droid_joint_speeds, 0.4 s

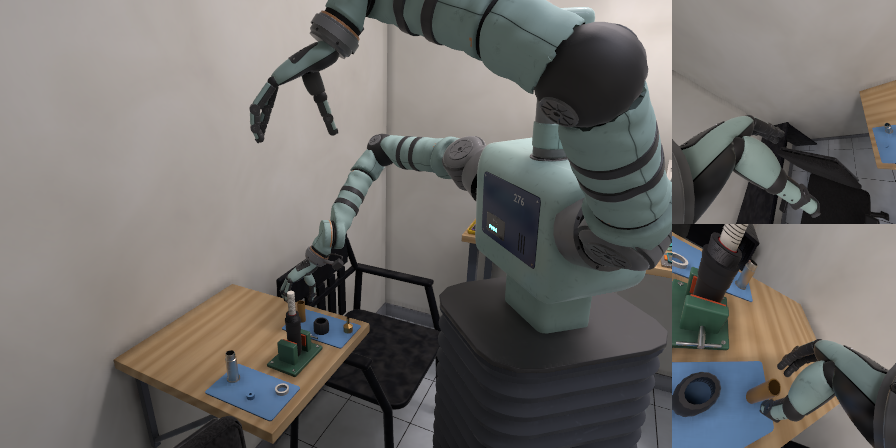R joints 55 82 -90 107 35 -37 91, 444 -374 72, 0 0 -100, 100 1 0, 44, tips 13 11 104, 20 68 105, 5 67 105. L joints 134 57 -85 84 134 -106 90, 478 101 613, 0 0 -100, -100 0 0, 81, tips 13 10 103, 18 -89 104, 3 -90 105. Torso joints 327. Base. Camera 546 729 722, -17 -91 -36, -98 20 -3

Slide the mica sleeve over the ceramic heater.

[-0.14, -0.12, 0.05, -0.14, -0.16, 0.04, 0.07, 0.65, 0.000, 0.007, 0.000, 0.000, -0.013, 0.000, 0.000, -0.013, 0.000, 0.00, 0.01, 0.00, 0.01, 0.00, 0.00, 0.00, 0.00, 0.000, 0.000, 0.000, 0.000, 0.000, 0.000, 0.000, 0.000, 0.000, 0.000, 0.000, 0.000, 0.000]
